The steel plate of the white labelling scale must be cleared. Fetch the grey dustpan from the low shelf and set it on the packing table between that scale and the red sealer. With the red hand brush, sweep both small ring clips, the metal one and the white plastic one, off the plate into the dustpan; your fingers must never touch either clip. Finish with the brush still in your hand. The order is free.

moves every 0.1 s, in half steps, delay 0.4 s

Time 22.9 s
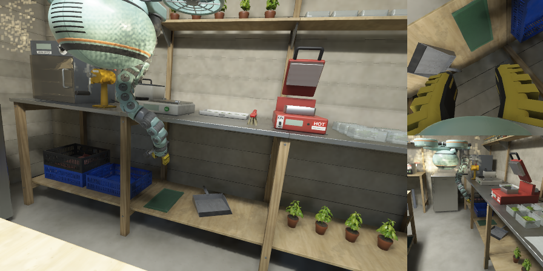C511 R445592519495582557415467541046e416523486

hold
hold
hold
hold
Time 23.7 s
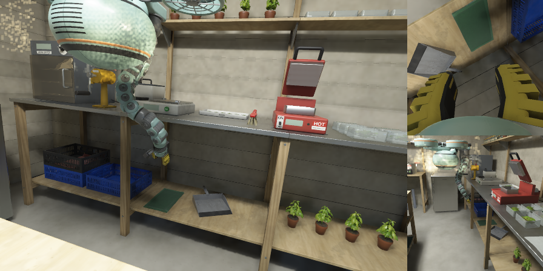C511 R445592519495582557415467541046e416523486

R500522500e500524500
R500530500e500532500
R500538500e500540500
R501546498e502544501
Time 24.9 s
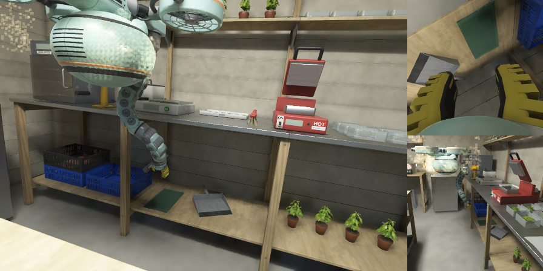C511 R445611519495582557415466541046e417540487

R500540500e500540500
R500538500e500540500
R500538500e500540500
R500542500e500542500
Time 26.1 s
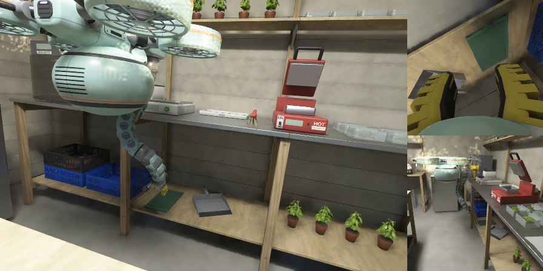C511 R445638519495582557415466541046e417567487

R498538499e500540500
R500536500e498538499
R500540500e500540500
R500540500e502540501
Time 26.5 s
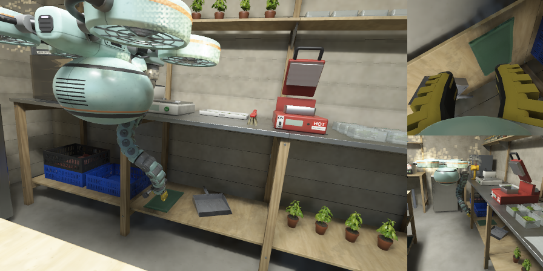C511 R445646519495582557415467541046e417576487

R502538501e502538501
R500536500e500538500
R500536500e500538500
R500538500e500538500
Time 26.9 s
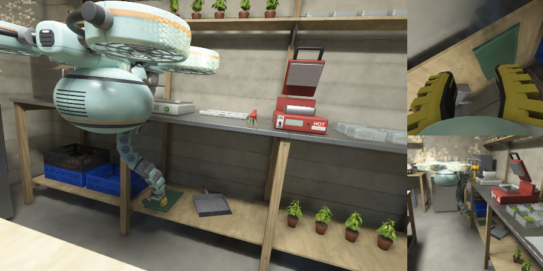C511 R445655519495582557415466541046e417584487

R500538500e500538500
R500538500e500538500
R500534500e498538499
R500528500e495536496
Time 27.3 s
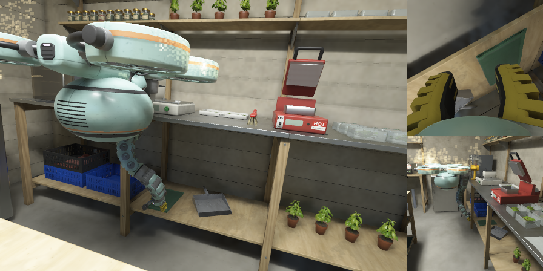C511 R445663519495582557415466541046e417592487

R501520498e497526497
R500514500e500516500
hold
hold
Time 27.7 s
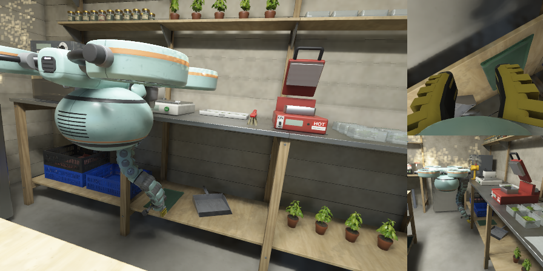C511 R445671519495582557415466541046e416601487

hold
hold
R526488531502492488500
R553474562502484478500
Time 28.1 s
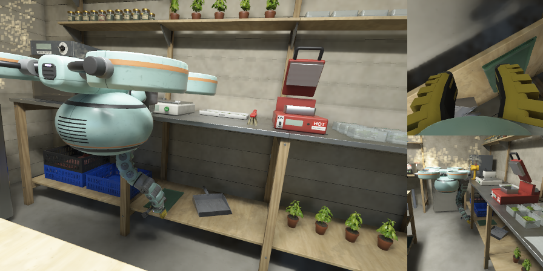C511 R445673519495582557415467541046e416604486

R563464575502480473500
R563462575502480473500
R561464570499482475500
R561462570497484474500
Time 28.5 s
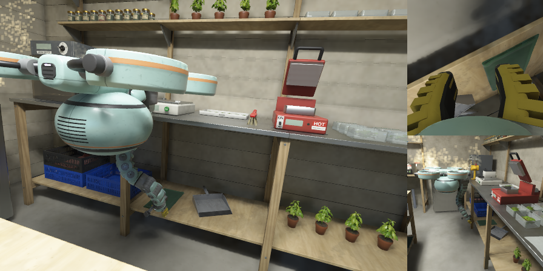C511 R449671523498582558412471537046e416605487

R561462570497484474500
R558460571495482474500
R561458570491482474500
R561456568490484476500e548494556
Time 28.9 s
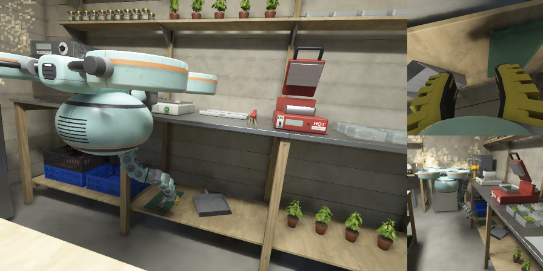C511 R462663539506581558403490524046e423605494

R559458568487484480500
R559456568485484481500
R559454568484484483500
R560452566484482485500
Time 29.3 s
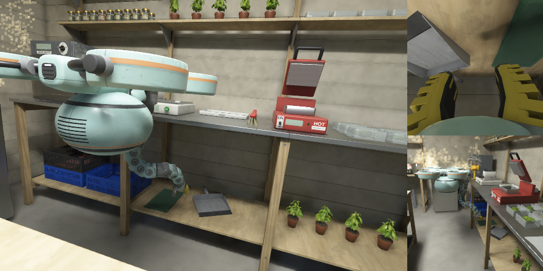C511 R475654555514582555401510510046e432605504

R560450564481482486500
R556450558481484488500
R533468537487492494500
R509490511494498498500
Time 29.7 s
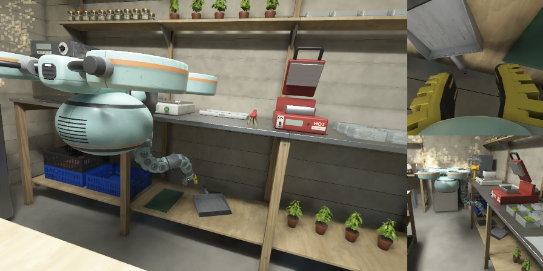C511 R488645570519586548403523496046e444602517

hold
hold
hold
hold
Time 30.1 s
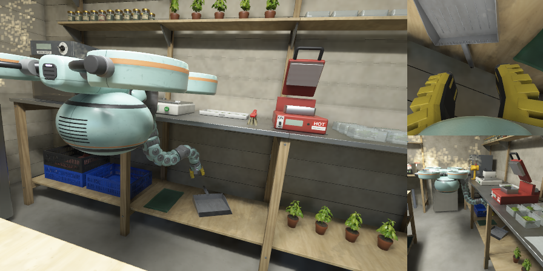C511 R497636581521589540406529484046e457595530

R503500503
hold
R502500501
hold
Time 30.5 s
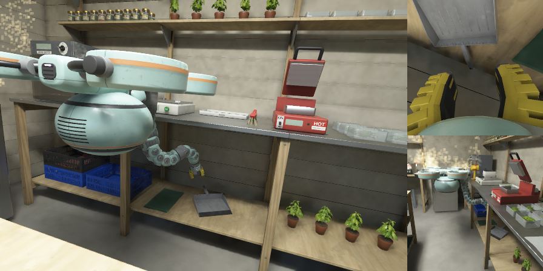C511 R497637580521589540406529483046e457594530

hold
hold
R500504500
R500512500e498512501
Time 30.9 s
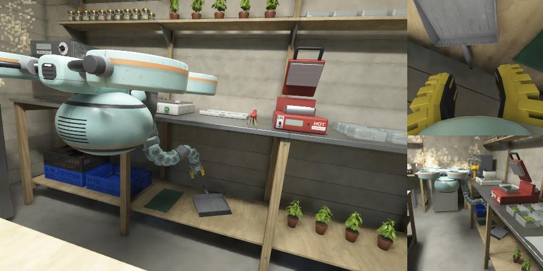C511 R497637580521589540406529483046e457594531

R500524500e498526501
R499536498e500538500
R499546498e500542500
R500550500e500542500
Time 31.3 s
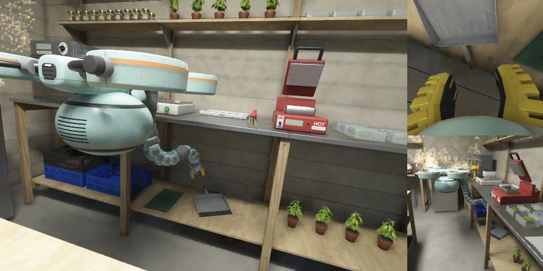C511 R497637580521589540406529483046e457594531

R502544501e500540500
R500538500e500540500
R500538500e500540500
R500542500e500540500
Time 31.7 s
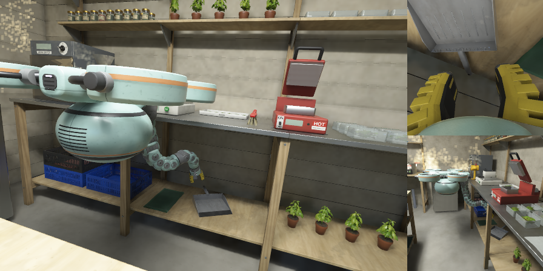C511 R497646580520589540406529483046e457602531

R500538500e500538500
R500538500e500538500
R500536500e500538500
R500538500e500540500
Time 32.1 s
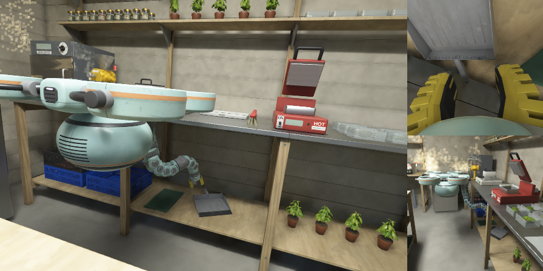C511 R497655580521589540406529484046e457611531

R500540500e500542500
R500542500e500542500
R500540500e500540500
R500538500e500538500
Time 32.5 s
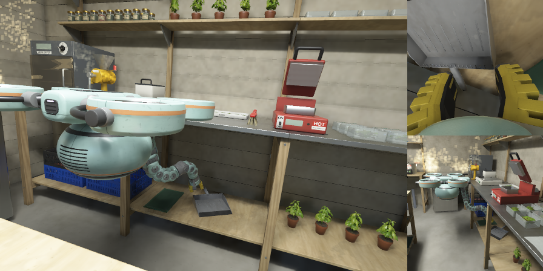C511 R497664580521589540406529483046e457619531

R500528500e502536501
R500516500e502526501
hold
hold
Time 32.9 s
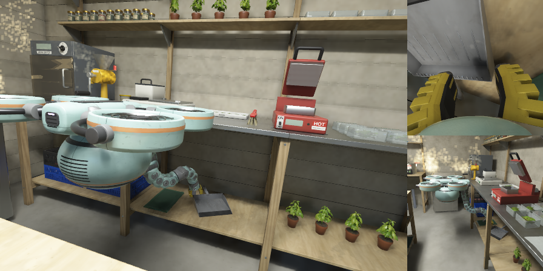C511 R497673580521589540406529484046e457628531

hold
hold
hold
R498534512
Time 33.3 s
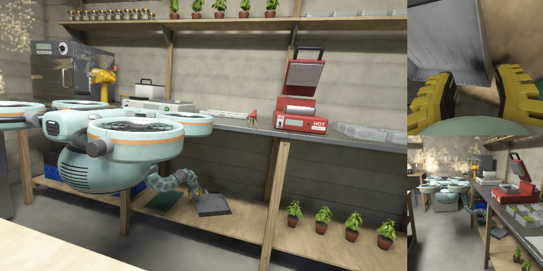C511 R497675580521589540406529484046e457634531

R498564522
R498568522
R500556515
R503548509
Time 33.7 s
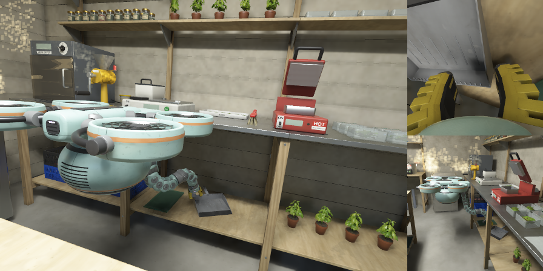C511 R497676581521589540406529484046e457633531

R504542507
R501526504
hold
hold
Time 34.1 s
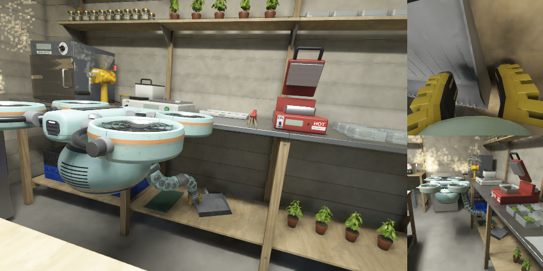C511 R497690585520590539406529483046e458636535

R498502499500500500460
R500502500500500500460
R500500500500500500460
hold
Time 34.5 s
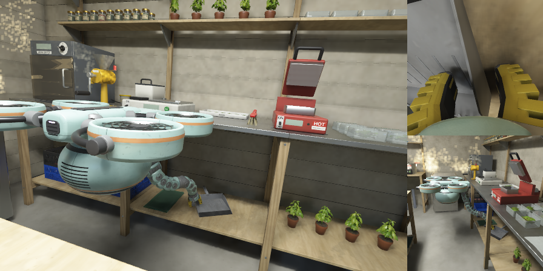C511 R498694586521589540406529484046e459637536

R500500500500500500460
R500500500500500500461
hold
hold
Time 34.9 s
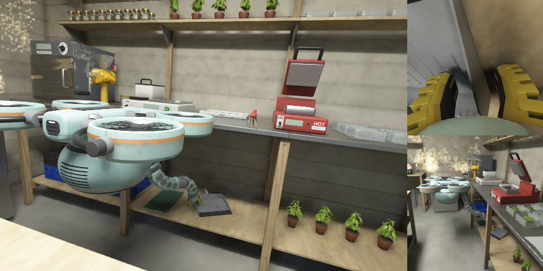C511 R497694585521589540406529484042e459637536

hold
hold
hold
R500502500
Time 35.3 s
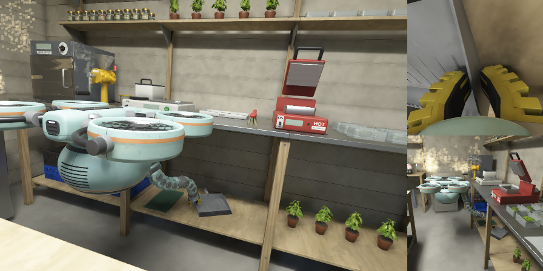C511 R497694585521589540406529484009e459637536

hold
hold
R501502498500516500500
R499502496500530500500
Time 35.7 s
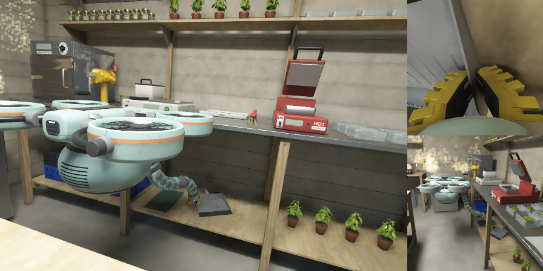C511 R497694585521589540406529484003e459637536

R498502493500536500500
R496502493500538500500
R498502491501538498500
R500502492501538498500
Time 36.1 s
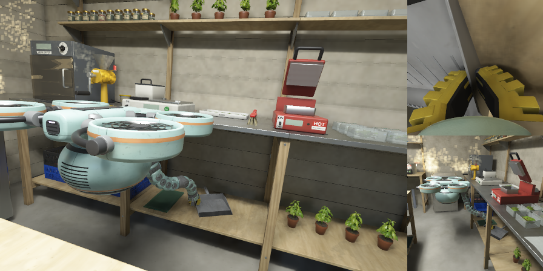C511 R498694585523589538405529491003e458637536

R500500494500538500500
R500500494500538500500
R500500494500536500500
R500500494501536498500
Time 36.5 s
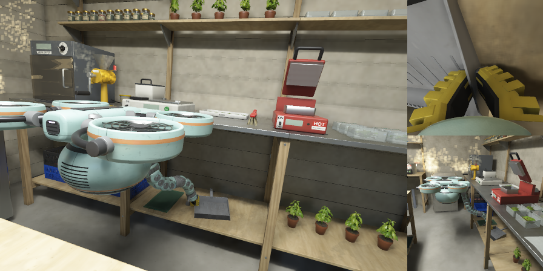C511 R497695584533589531406529516003e454638537

R500500494501536498500
R498500493500538500500
R498500493500538500500
R498500493500536500500
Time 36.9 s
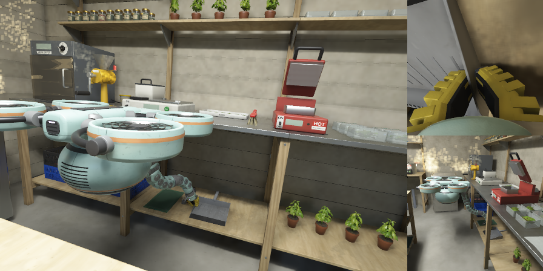C511 R497695583539590520413529541003e451638541

R498500493500536500500
R498498493500536500500
R498498493500538500500
R498500493500538500500
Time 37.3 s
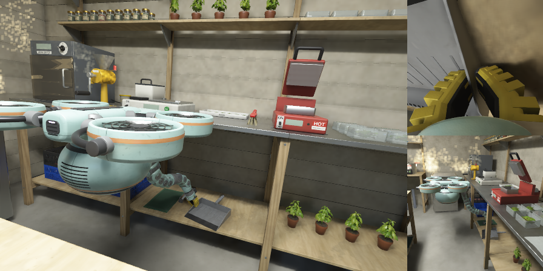C511 R497695581544589509428529563003e450637545

R498500493501536498500
R497498495501536498500
R497500495500536500500
R497500495500534500529
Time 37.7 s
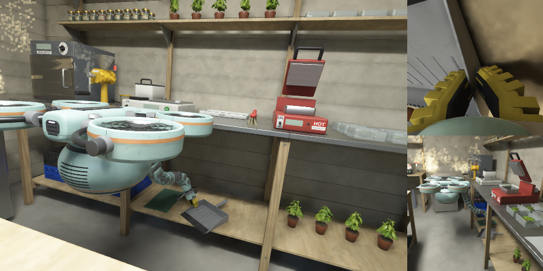C511 R496695579544589496447529580003e450635549

R499498496500522500500
hold
hold
hold
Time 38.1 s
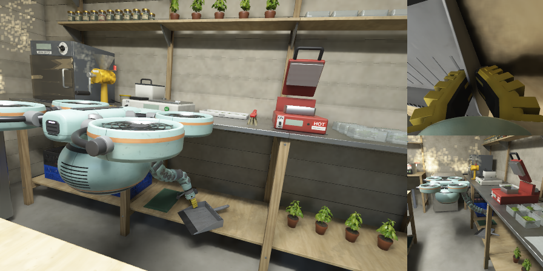C511 R496695578543589485470529591003e452631555

hold
hold
hold
hold
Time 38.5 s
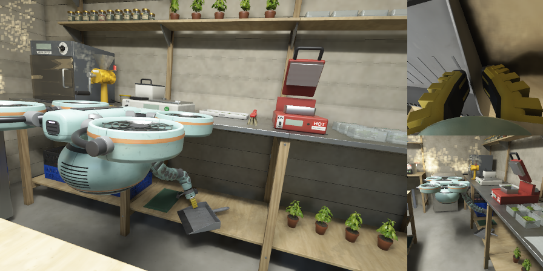C511 R496695578541589482476529593022e453630557

hold
hold
hold
R498502499
